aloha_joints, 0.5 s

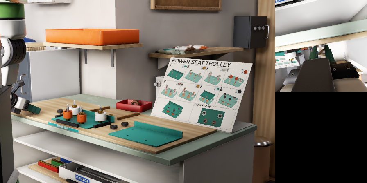R joints -72 14 55 105 -65 -77 -125, 823 -15 32, 59 -65 -47, 74 67 0, 27. Torso joints 427. Base. Camera -1092 -309 449, 98 -9 -17, -9 -100 0
[-1.252, 0.250, 0.958, 1.841, -1.129, -1.352, -2.186, 0.28, 0.427, 0.000, 0.000, 0.000]

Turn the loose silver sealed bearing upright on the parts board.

[-1.232, 0.310, 0.977, 1.913, -1.078, -1.352, -2.036, 0.15, 0.427, 0.000, 0.000, 0.000]
